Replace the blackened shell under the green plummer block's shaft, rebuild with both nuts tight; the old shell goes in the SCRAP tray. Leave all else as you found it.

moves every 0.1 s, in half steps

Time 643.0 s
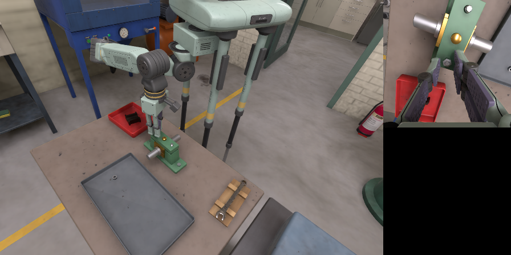C543 R477622382500600500460500408022e419585446

R500500500500384500500e500500500
R500502500499384502500e500498503
R500506500500384500500e498508499
R500508500500406500500
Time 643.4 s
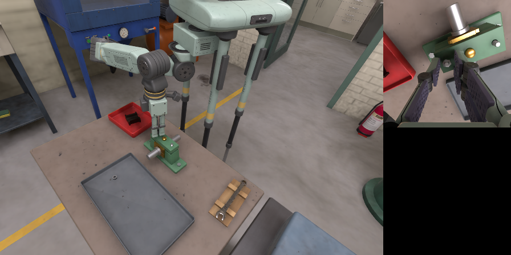C543 R477623382500600499549500413022e419585446

R500506500500450500500
hold
hold
R500498500500502500488
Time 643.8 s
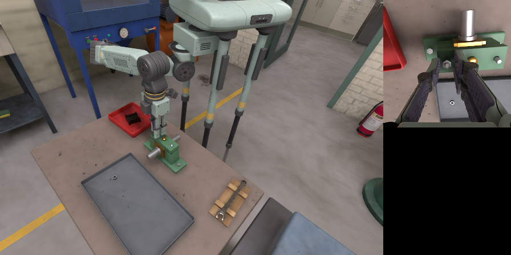C543 R478624382500600499567500426022e418587446

hold
hold
hold
R500500500500508500496
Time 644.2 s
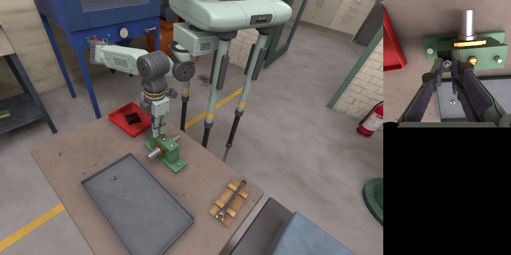C543 R477624382500600500567500425012e418587446

R500500500500546500500
R500500500500588500500
R500500500500610500500
R500500500500614500500
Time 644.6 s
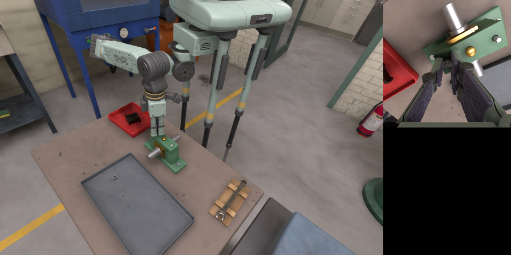C543 R477624382500600500521500402012e419581448

R498500499500616500500e508470513
R498500499500616500500e504486505
R498500499500616500500e498502499
R498500499500616500500e502492504
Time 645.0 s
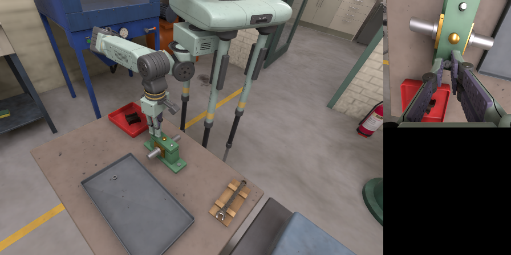C543 R477624382500600500442500419012e420577450

R498500499500616500500e500500500
R500500500500618500500e500498503
R500500500500618500500e498504499
R500500500500618500500e498504499
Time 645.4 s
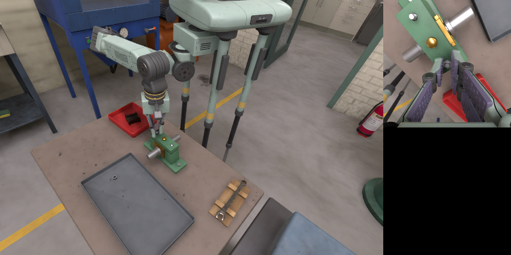C543 R478624382500600500401500488011e420576450

R500500500500616500500e500500500
R500500500500614500500e502496501
R500500500500618500500e500494503
R499500502500618500500e498504499
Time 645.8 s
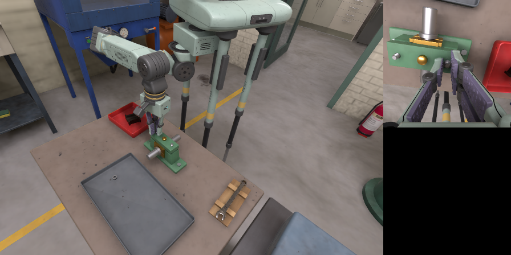C543 R477624381500600500424500565011e420576450

R499500502500616500500e500502500
R500500500500616500500e498504499
R500500500500616500500
R500500500500606500500e500496503
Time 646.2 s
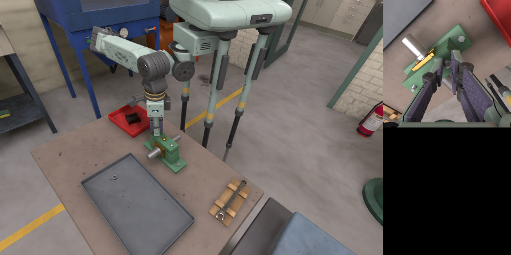C543 R477624381500600500497500600011e421575451

R500500500500568500500e495512496
R500500500500528500500
hold
hold
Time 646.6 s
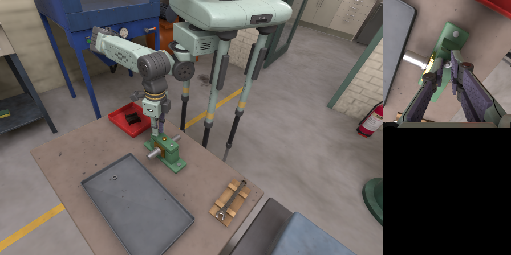C543 R477624381500600500528501596011e420576450

R500500500500500500510
hold
hold
hold
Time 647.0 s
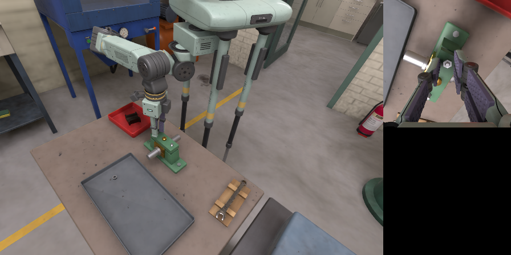C543 R477624381500600500528500596022e420576450

hold
hold
R500478500500498500500
R495456496500490500503
R483456483500464500500
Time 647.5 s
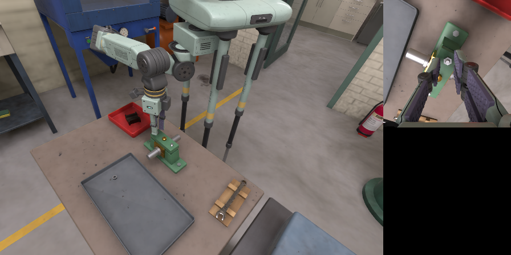C543 R477619381500600500525501597022e421575450

R469476467500436500500
R460502456500418500500
R459520455500412500500e494552468
R458530456502412501500e496546472
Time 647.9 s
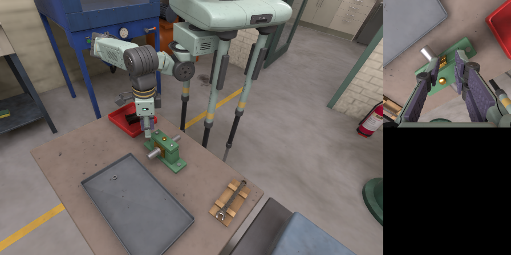C543 R470618374500600500474500597025e420582445

R458532456500412500500e499522484
R459532455499414502500e501514488
R459530455499412502500e504510488
R460532456499412502500e505510486
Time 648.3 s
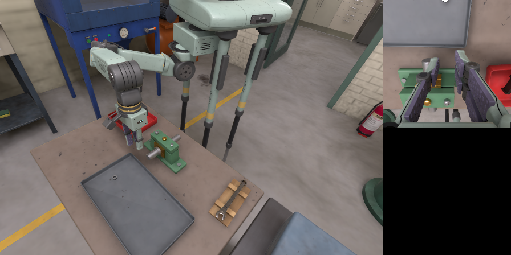C543 R461625364500600500422500563025e421586442

R458530456500414500500e503516485
R458530456500412500500
R459530458499414502500
R459532458497412500500e507508483
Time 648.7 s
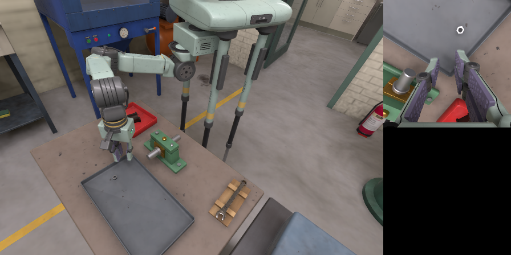C543 R452631355500600501400500506025e422591437

R462530457497414500500e509502484
R466522465499430502500
R475518474499446502500
R486510485500470500500
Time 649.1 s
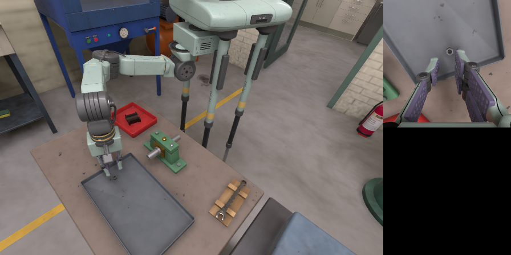C543 R445636348500600500410500457025e423592434

hold
hold
hold
R500514500
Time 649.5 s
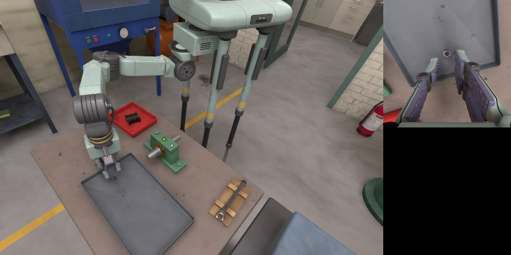C543 R445637347500600500412500452025e424593433

R501528498
R503534500
R500530500497500500500
R499524502
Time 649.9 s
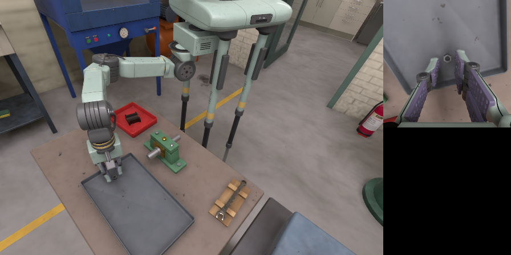C543 R445642347500600500412500452025e423595434

R500520500
hold
R500504500
hold
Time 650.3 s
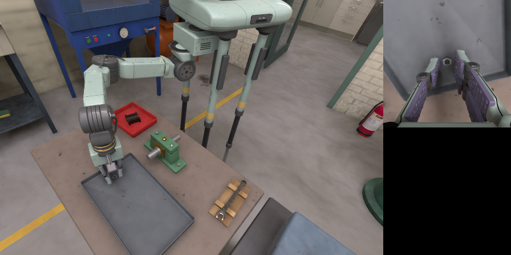C543 R445645347500600499412499452025e422597434

R500500500500500500483
hold
hold
hold
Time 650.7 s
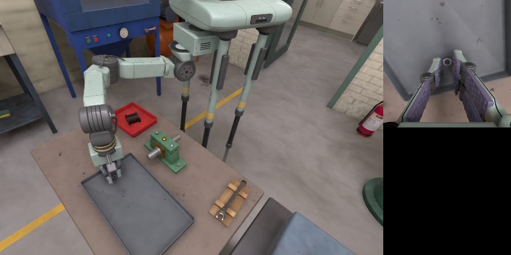C543 R445645347500600499412499452013e422597434

hold
hold
hold
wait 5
R498500499
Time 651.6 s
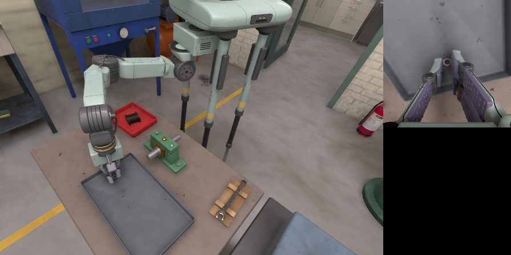C543 R445645347500600499412499452012e422597434

hold
hold
hold
R505478504500492500500
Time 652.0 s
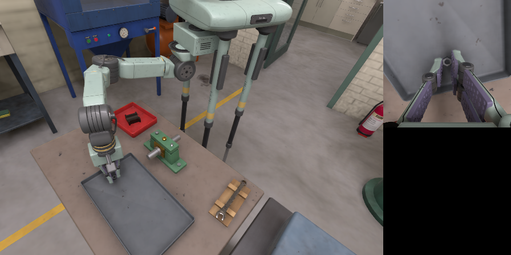C543 R445645347500600499412499452012e422597434

R512458507500478500500
R526454512500452500500
R540466517502428501500
R547470520502414501500
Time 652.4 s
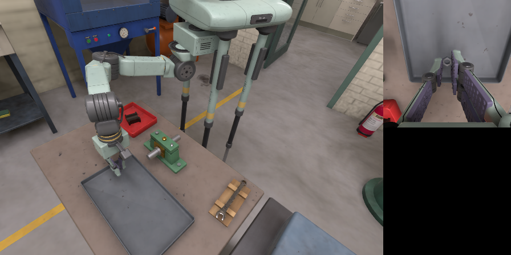C543 R451636350499600499437499422012e423593434

R549472518502412501500e507484498
R547472520501414498500e508470503
R547472520501414498500e507476500
R547472520500414500500
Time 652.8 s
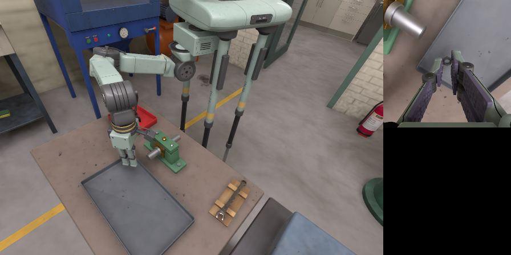C543 R461630354500600499495499400012e424589435

R550472520500412500500
R547474520502414501500
R547472520502414501500e512476497
R547472520502412501500e514470498
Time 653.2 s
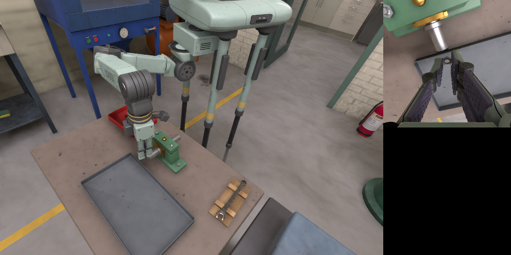C543 R470625358499600499548500412012e426587433

R547472520501414498500
R547472520501414498500
R547472520500412500500
R547472520502412501500e517480490
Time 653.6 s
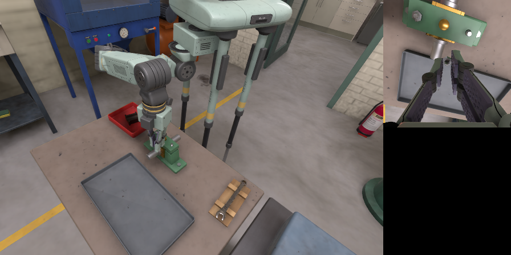C543 R480619362500600499590500456012e428585431

R550472520502412501500e519474491
R549476518500412500500e517488487
R546486519500418500500
R532508514500438500500
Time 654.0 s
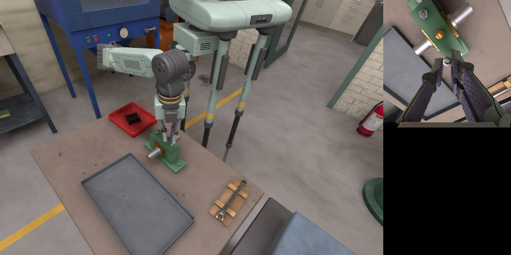C543 R491615366499600499597501523012e431582429

R518526509500466500500
R508524503501486498500
hold
hold
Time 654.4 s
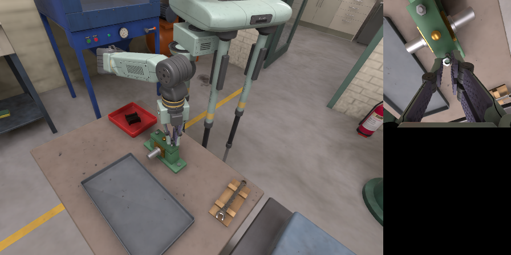C543 R492619367500600499595500533012e431585428

hold
R499510502
R499520502
R499522502
R500516500
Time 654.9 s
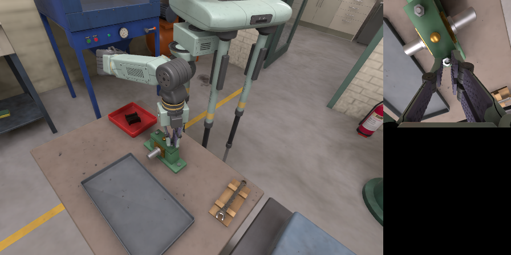C543 R492621367500600500595500532012e430587428

R500508500
R500504500
hold
hold
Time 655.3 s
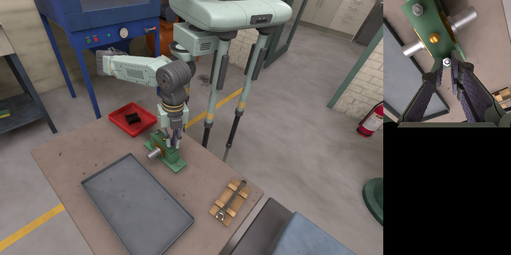C543 R492622367500600500595500532012e430587428

R498502499500548500500
R496502499500596500500
R496502499500622500500
R497502500500624500500
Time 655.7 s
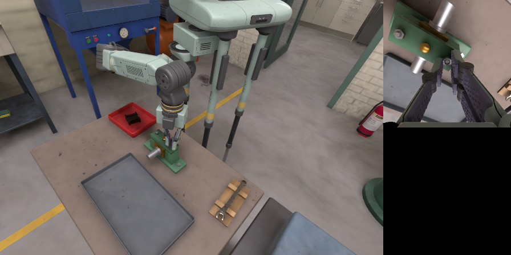C543 R492622367500600500598500479012e430583430

R497502500500622500500
R496502502500624500500
R498502503500624500500e500484510
R498502503500624500500e498494506
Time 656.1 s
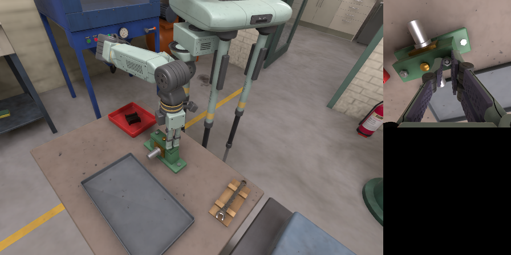C543 R491622368500600500537500407012e431576433

R499502502500624500500e497504500
R500502503500622500500e498498503
R500502503500624500500e497502500
R502502501500624500500e500496503
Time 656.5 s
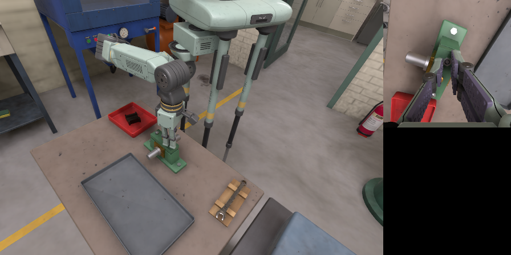C543 R491623368500600500453500412012e430576434

R502502501500624500500e500502500
R502502501500624500500e500506497
R503502500500620500500e500502497
R503502500500622500500e501500498
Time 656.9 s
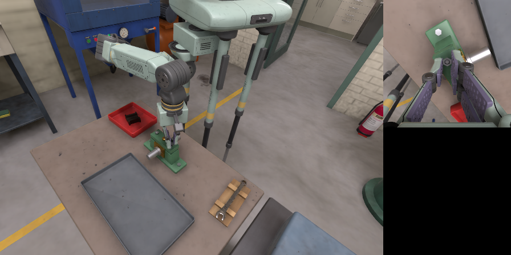C543 R492623369500600500402500480012e430576434

R503502500500624500500e503496500
R504502498500624500500e501508496
R502502497500622500500e502500497
R502502497500622500500e501504496
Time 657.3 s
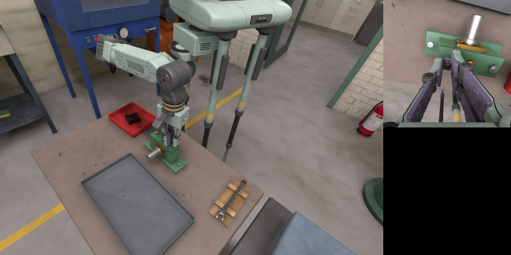C543 R493623369500600500422500562012e431576433

R501502496500624500500e503494500
R501502496500624500500e501504496
R501502496500622500500e503496500
R501502496500616500500
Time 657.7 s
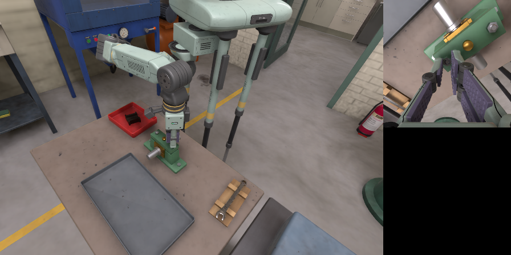C543 R493623368500600500486500599012e431576433

R500502497500576500500
R498502499500530500500
hold
hold
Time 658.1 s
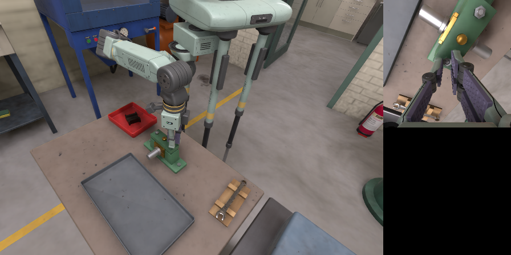C543 R493623368500600500521500598012e432573434

R498502499500500500510
R498502499500500500509
R500502500
hold
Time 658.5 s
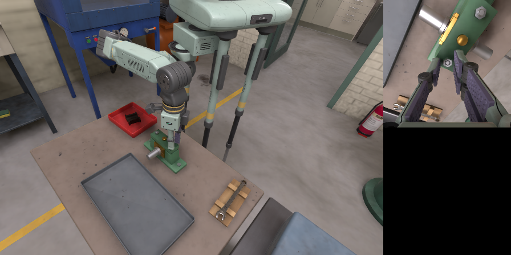C543 R493623368500600500521500598021e432573434

R500498500500490500500
R497496500500450500500
R494492501500408500500
R494494501500382500500e490542483
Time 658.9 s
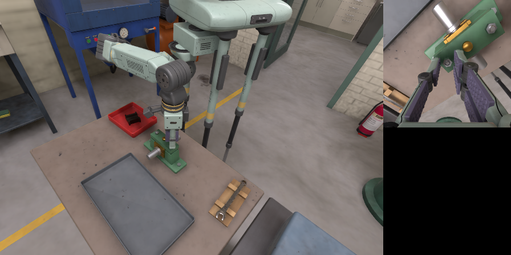C543 R492622368500600500478500598021e431576433

R497498500499376502500
R500502500499376502500
R500500500500380500500
R500500500502376501500e500512493
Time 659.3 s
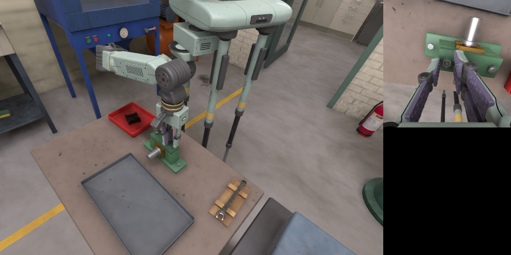C543 R492622368500600500411500545021e430584430

R500500500502376501500
R501500498500380500500e500498500
R500500500500376500500
R499500502500378500500e499500502
